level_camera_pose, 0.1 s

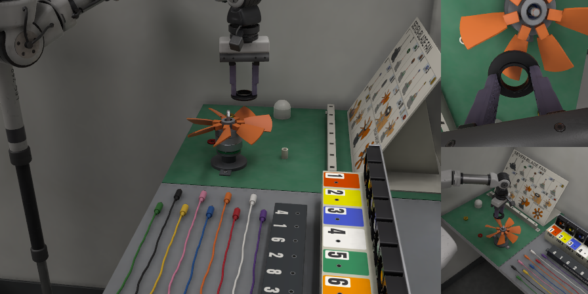R 48 455 1304, 0 100 1, -100 0 0, 37. Base. Camera 1437, -1 42 91, 100 1 0
R512614576500600501400500500037 B500500500

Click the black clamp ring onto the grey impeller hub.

R506612565499600500401499514027
